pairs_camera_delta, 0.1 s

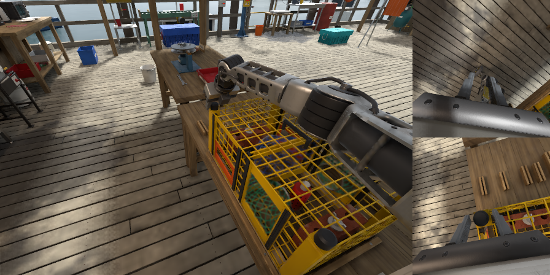R 33 -129 703, -19 33 92, 93 -23 28, 48. L -446 167 228, 0 77 64, 73 -44 52, 32. Base. Head -13 40. Camera 1344, 0 -77 -64

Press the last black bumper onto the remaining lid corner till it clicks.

R: position x=+0 y=+0 z=+0 rotation rx=-0.1 ry=-0.1 rz=+0.1 grip=+2 | L: position x=+0 y=+0 z=+0 | base forward=+0 left=+0 turn_left=+0.0 | head pan=+0.1 tilt=+0.0
